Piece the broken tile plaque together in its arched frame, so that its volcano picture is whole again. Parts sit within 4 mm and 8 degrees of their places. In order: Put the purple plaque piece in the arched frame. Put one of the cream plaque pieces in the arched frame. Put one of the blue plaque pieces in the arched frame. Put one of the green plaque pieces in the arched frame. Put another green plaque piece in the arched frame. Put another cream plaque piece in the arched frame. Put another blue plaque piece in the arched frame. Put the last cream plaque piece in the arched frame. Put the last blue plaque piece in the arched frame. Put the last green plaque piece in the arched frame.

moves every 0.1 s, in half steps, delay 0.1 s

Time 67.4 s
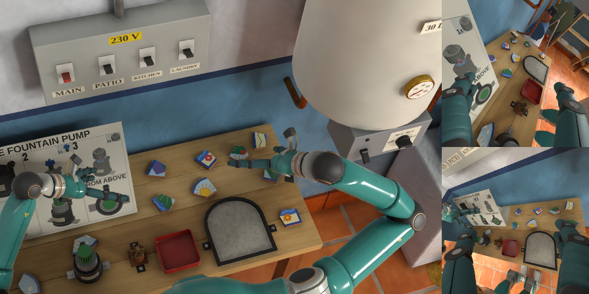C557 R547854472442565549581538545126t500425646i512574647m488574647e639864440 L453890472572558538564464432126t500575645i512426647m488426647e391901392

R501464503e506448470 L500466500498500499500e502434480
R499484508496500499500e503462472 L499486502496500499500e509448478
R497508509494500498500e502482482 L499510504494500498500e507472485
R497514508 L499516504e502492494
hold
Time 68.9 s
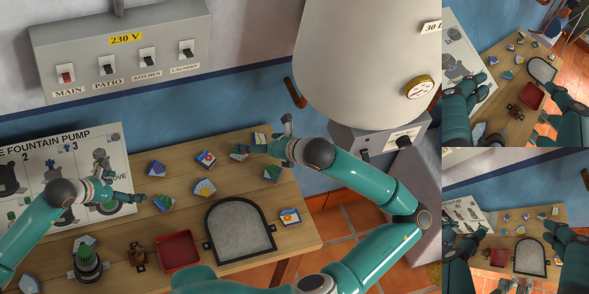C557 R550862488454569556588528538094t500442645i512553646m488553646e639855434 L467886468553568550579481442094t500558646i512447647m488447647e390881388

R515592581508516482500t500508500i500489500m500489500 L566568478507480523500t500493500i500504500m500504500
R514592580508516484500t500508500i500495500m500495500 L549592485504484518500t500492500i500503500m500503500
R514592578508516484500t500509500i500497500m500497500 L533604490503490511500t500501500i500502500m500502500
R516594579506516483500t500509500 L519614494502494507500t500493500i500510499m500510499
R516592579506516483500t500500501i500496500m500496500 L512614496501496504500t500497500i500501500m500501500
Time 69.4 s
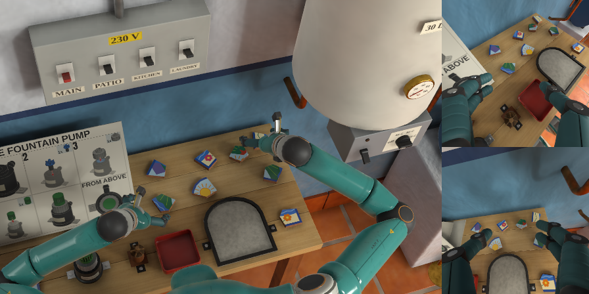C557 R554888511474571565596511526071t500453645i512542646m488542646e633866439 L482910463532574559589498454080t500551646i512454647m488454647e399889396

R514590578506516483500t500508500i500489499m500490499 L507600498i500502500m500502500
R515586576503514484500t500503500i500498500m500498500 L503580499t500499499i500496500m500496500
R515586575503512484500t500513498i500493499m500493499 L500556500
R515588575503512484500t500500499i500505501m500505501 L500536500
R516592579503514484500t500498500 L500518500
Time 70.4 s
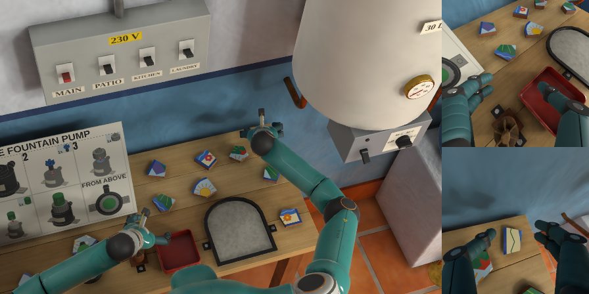C557 R563937549509571570599484504064t500459646i512540647m488540647e605886451 L483934463530574560589500455074t500546645i512455646m488455646e403903388

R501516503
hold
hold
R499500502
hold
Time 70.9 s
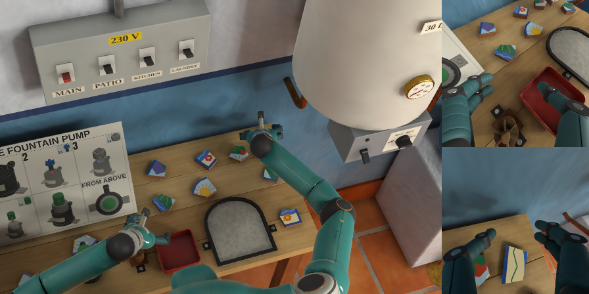C557 R563940550509571570599484504064t500459646i512540647m488540647e603887451 L483934463530574560589500455074t500546645i512455646m488455646e403903388

hold
hold
R499490497t500492500i500508500m500508500 L500490500t500503500i500497500m500497500
R500478494500498500500 L501478498
R500470475499490504500 L508462494502510501500
R500472454497482509500 L518454489500522500500e489472520
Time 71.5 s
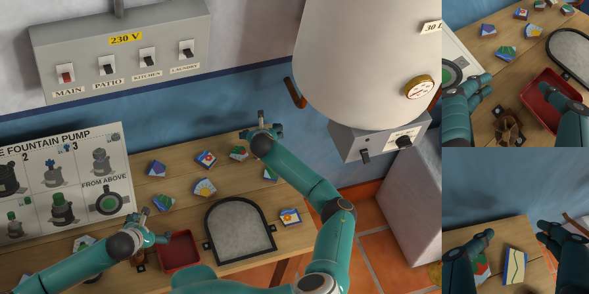C557 R563938549508571570599484505075t500454646i512545647m488545647e604887451 L483931463530574560589500455078t500548645i512453646m488453646e402902388

R499482432496472513500 L530460485499536502500e487468521
R497494419493466515500 L540474482500548500500
R497498425493470515500 L543488478500554500500
R497502438492474512500 L544496476500556500500
R498506461493482508500 L540500482500550500500
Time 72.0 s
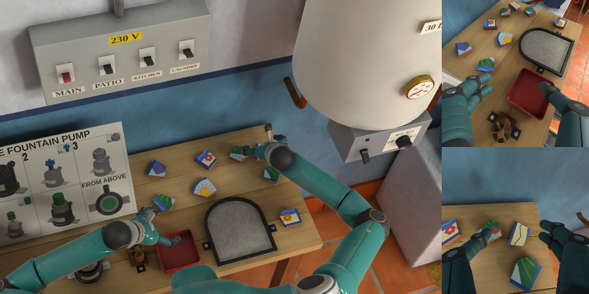C557 R562933531484573566596495529080t500451646i512548647m488548647e624884441 L492923458549574546567501426080t500549645i512452646m488452646e399893394

R500506481496490505500 L532500485500540500500
R498506493499496502500 L520504490498526499500
L510506495498514499500
L505506497
hold
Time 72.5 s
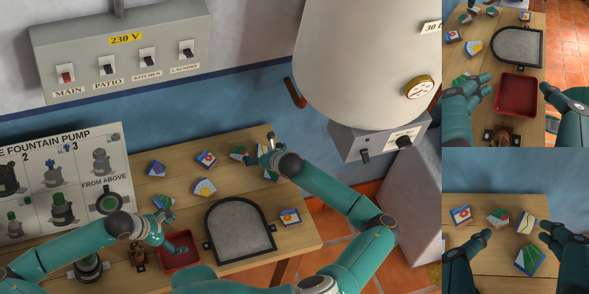C557 R561934525475574563593500537080t500451646i512548647m488548647e629882438 L500923454561575527541500409080t500549645i512452646m488452646e400889399

hold
hold
B500499496
B499496485
B498491470
B498487455
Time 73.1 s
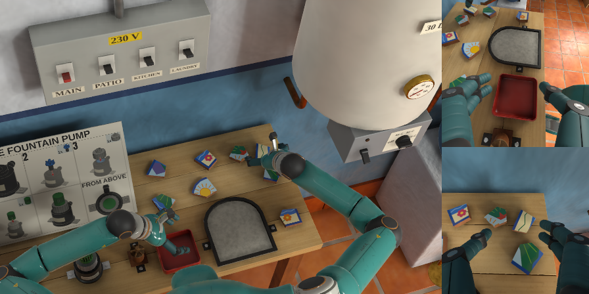C557 R565934525477574563594500535080t500451646i512548647m488548647e631882436 L502924454562574526539500408080t500549645i512452646m488452646e402889401

B497484443
B496482436
B496481433
B496481433
B496483437
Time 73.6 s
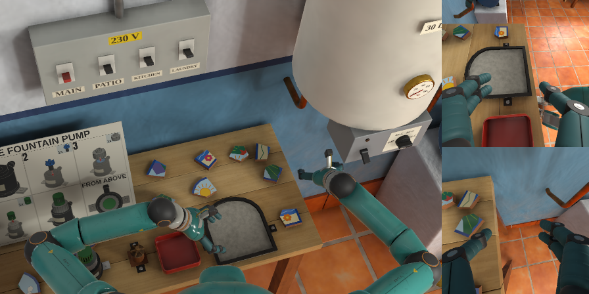C557 R608934511491574567599500514080t500451646i512548647m488548647e653882410 L532924455566575512518500402080t500549645i512452646m488452646e422889426

B496485445
B497488456
B498492471
B500496487
hold
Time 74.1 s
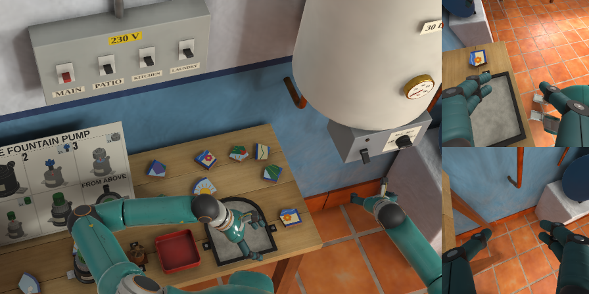C557 R642934491503574567600500495080t500451646i512548647m488548647e667882383 L557924451566575499499500400080t500549645i512452646m488452646e443889443

hold
hold
hold
hold
hold
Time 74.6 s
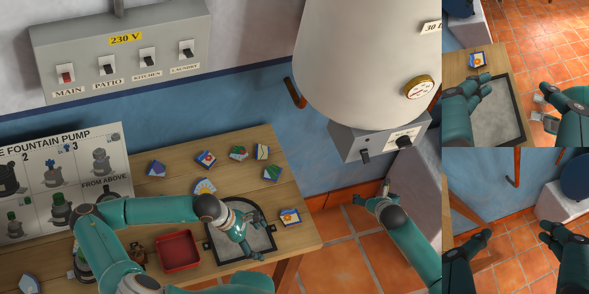C557 R643934491504574567600500495080t500451646i512548647m488548647e667882383 L557924451567575499499500400080t500549645i512452646m488452646e444889443

hold
L496488502500498500500t500497500i500502500m500502500
L493478507500492500500t500491500i500506500m500506500
L480474518502478500500t500496500i500503500m500503500
L465478530502462500500t500491500i500507500m500507500
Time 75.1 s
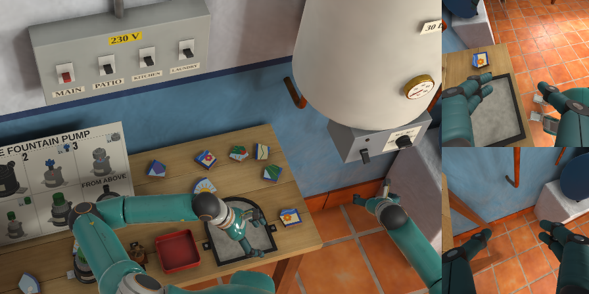C557 R643934491504574567600500495080t500451646i512548647m488548647e667882383 L556921452567575503503500400072t500544645i512455646m488455646e443888443

L450482542502448502500t500503500i500499500m500499500
L445486549502440502500
L444488553504438502500
L444492553504436502500
L444494553502436502500
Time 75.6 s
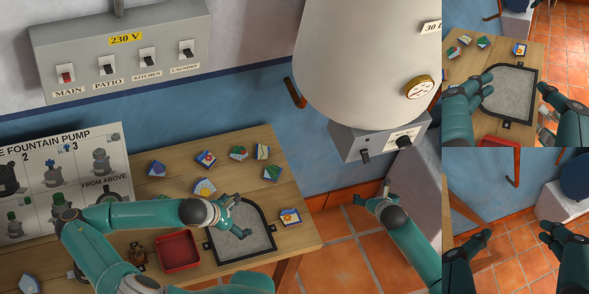C557 R643934491504574567600500495080t500451646i512548647m488548647e667882383 L541916466555574537553503415073t500546645i512455646m488455646e436888438

L444498553502436502500
L444498555502436504500
L446500552502438504500
L446500554502436504500
L446502554500436504500e533498522
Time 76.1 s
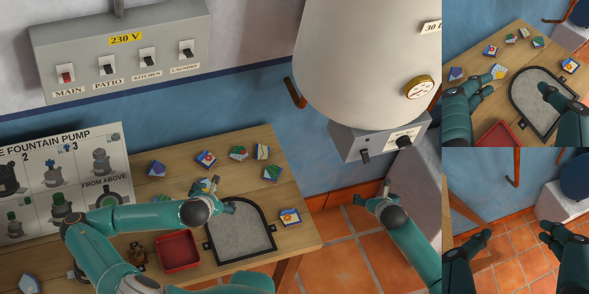C557 R643934491504574567600500495080t500451646i512548647m488548647e667882383 L525915481523574563592505460074t500546645i512455646m488455646e438892438

L448502554500436504500e528470535
L448504554499438506500e525450539
L446504556499438506500e525444539
L446508556500438504500e526446537
L446514556498436504500e530448533
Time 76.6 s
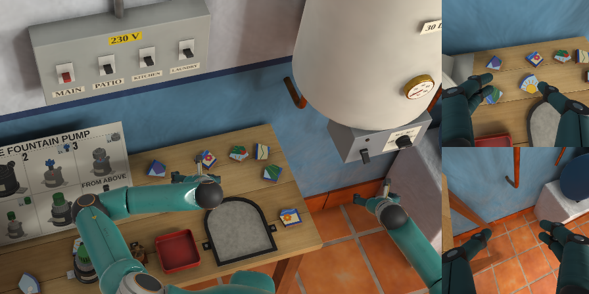C557 R643934491504574567600500495080t500451646i512548647m488548647e667882383 L508916496481574564598509519074t500546645i512455646m488455646e445883447

L446514558498436504500e536450530
L446518558498438502500e539456528
L446532556496438502500e543464525
L448542558498440502500e553472524
L448552556498442502500e563484521
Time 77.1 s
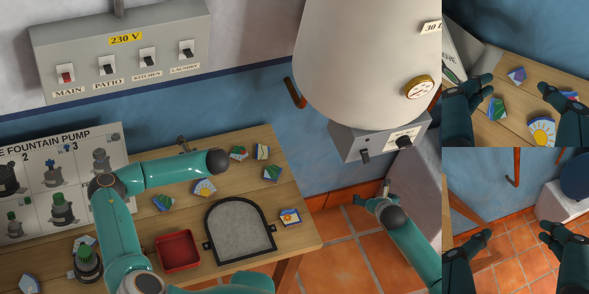C557 R643934491504574567600500495080t500451646i512548647m488548647e667883383 L492922512446574539569512572074t500546645i512455646m488455646e455871455

L459568543498454502500e562506513
L471576529498468502500e555528504
L484564516500484500500e538532498
L494542505e518522496
L498520500e506510497
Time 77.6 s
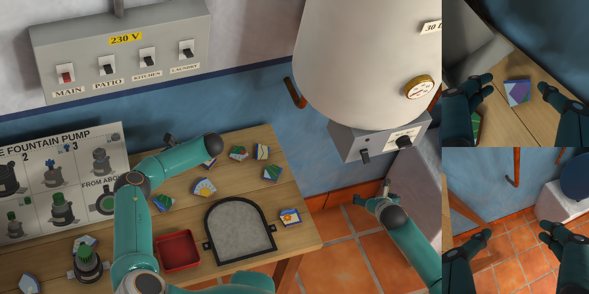C557 R643934491504574567600500495080t500451646i512548647m488548647e667883383 L483939520435573519542514590074t500546645i512455646m488455646e471874458

L500512498e500508500
L500502500500500500500
hold
hold
hold
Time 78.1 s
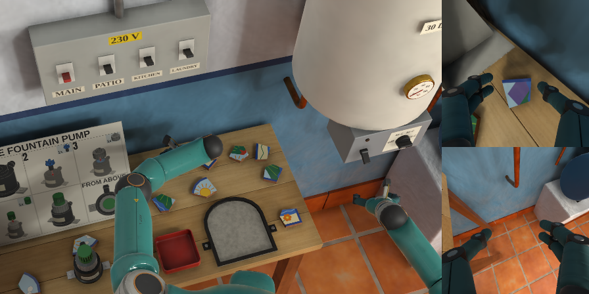C557 R643934491504574567600500495080t500451646i512548647m488548647e667882383 L483941520435573519542513590074t500546645i512455646m488455646e471875457

hold
L504514502500498500500t500492500i500508500m500508500
L504526504t500488500i500512500m500512500
L502526502500498500500t500488500i500512500m500512500
L502518500t500488500i500512500m500512500
L500510500t500488500i500512500m500512500
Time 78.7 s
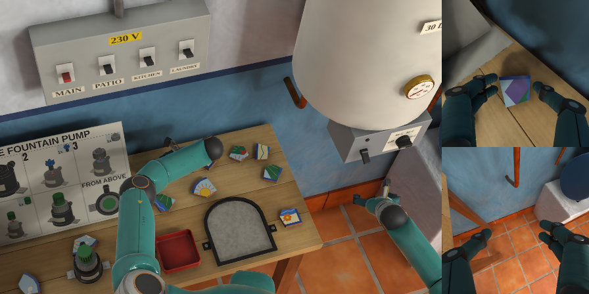C557 R643934491504574567600500495080t500451646i512548647m488548647e667882383 L484945521435574518541513590055t500536645i512464646m488464646e474877457

Lt500489500i500512500m500512500
L498504498498500500500t500497499i500500499m500503499
Lt500493498i500500499m500507498
L498506498t500489496i500502498m500510497
hold
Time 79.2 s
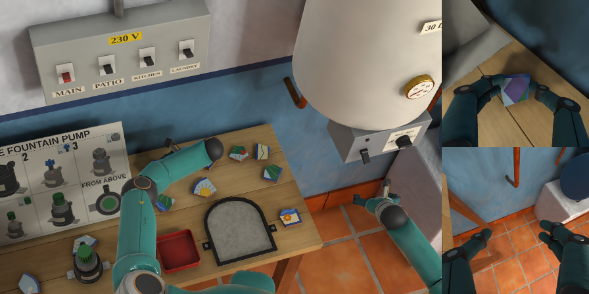C557 R643934490504574567600500495080t500451646i512548647m488548647e667882383 L484946521435574518540513590042t500531645i512474646m488469647e475878457

Lt500487497i500507499m500513497
Lm500514497
hold
L500502498m500515497
L500500498t500488497
L498492498
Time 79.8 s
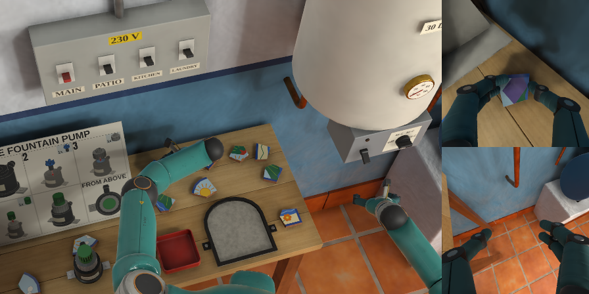C557 R643934490504574567600500495080t500451646i512548647m488548647e667882383 L484946521435574518540513590037t500529645i512481644m488468647e475878457

L500480498500502500500
L513470492500512500500t500493499i500497501m500513498
L526470481500526500500t500496499i500494501m500510498
L541474469500540500500i500495501m500511498
L552478462500550500500t500493499i500498501m500511498
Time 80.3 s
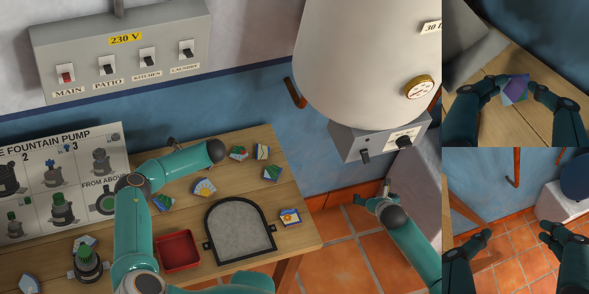C557 R643934491504574567600500495080t500451646i512548647m488548647e667882383 L487940519437574525550514586038t500529645i512479645m488468647e470874457

L560484457500558500500t500491498i500501500m500512498
L561490455500562498500t500490497i500503499m500513497
L561494455500562498500t500489497i500504499m500514497
L561496457500562500500t500488497i500504499m500515497
L561496457498562500500
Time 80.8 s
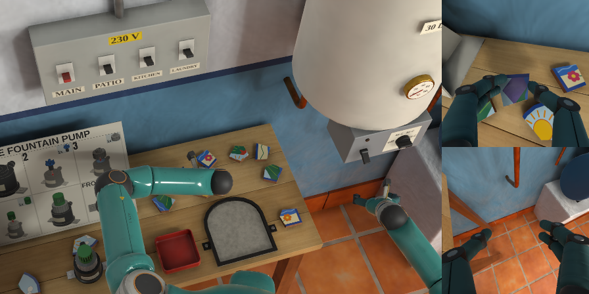C557 R643934491504574567600500495080t500451646i512548647m488548647e667882383 L503937508460573555587513547038t500529645i512479645m488468647e459869456

L562498457498560500500t500487497i500502499m500516496
L562498457500560498500m500517496
L562498457500562498500
L560500459500564498500
L562500459500564498500
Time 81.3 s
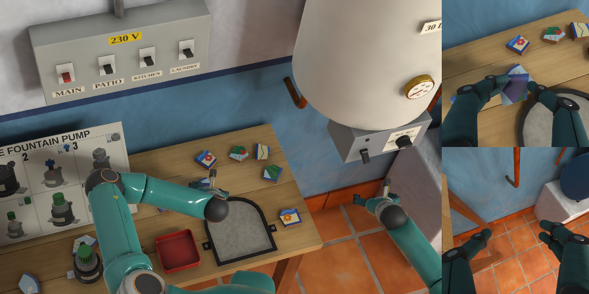C557 R643934491504574567600500495080t500451646i512548647m488548647e667882383 L522936496497573568599514490036t500528645i512482644m488468647e454866455

L562500459500562500500
L560500461500562500500
L560502461498562498500e496480500
L562502461498562498500e502476504
L562502461500562498500e511476507
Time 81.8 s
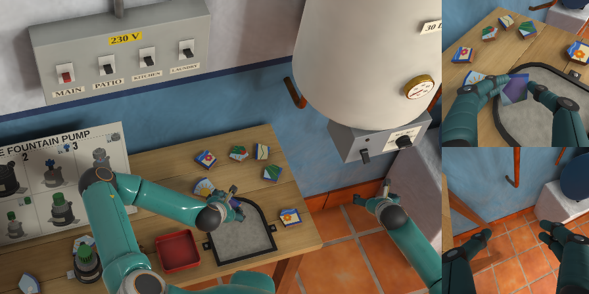C557 R643934491504574567600500495080t500451646i512548647m488548647e667882383 L540936485536574557575514436036t500528645i512482644m488468647e451863455

L560504463500562498500
L555506468500554500500
L545506473500544500500
L528510483498530500500t500491498i500499501m500516497e517500504
L515512490498516498500t500489497m500517496e506512501
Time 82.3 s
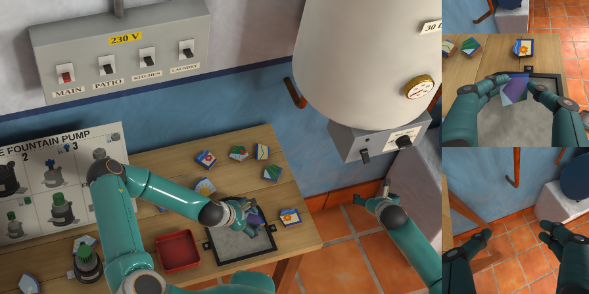C557 R643934491504574567600500495080t500451646i512548647m488548647e667882383 L556938475560574532532514406036t500528645i512482644m488468647e457857457

L506508495500506498500t500493498i500497501m500514497e502510500
Lt500496499i500496501m500512498
Li500496501
L500502500m500511498
Lt500494499
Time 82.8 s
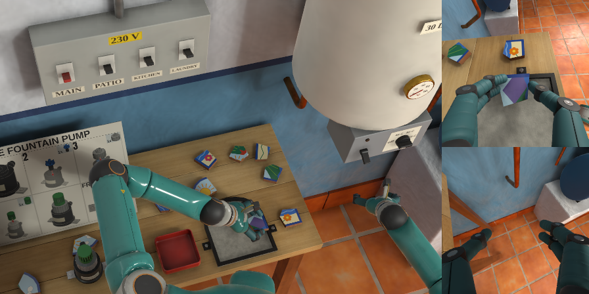C557 R643934491504574567600500495080t500451646i512548647m488548647e667882383 L558939474562573527525514404039t500530645i512478645m488468647e457858457

Lt500493499
Lt500491498i500501499m500511497
Lt500490498i500502499m500513497
Lt500494499i500499500m500510498
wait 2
L498500504500502500500
L497500510
